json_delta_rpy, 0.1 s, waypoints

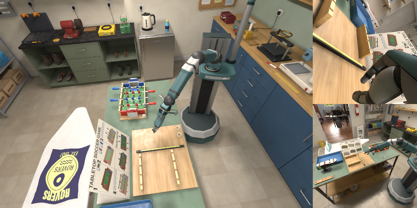R 722 -407 88, 11 -33 -94, 95 -24 19, 11, tips 15 29 124, 15 65 125, 6 44 74. Base. Camera 1336 -246 1053, -66 -15 -74, -18 98 -4

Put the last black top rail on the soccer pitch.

{"arm": {"position": {"x": 56.6, "y": 30.0, "z": -20.8}, "rotation": {"roll": -12.7, "pitch": 6.5, "yaw": 15.1}, "grip": 0.12, "thumb": {"thumb_x": 0.1, "thumb_y": -0.5, "thumb_z": 0.0}, "index": {"index_x": 0.0, "index_y": 0.5, "index_z": -0.1}, "middle": {"middle_x": 0.0, "middle_y": 0.3, "middle_z": -0.8}}}
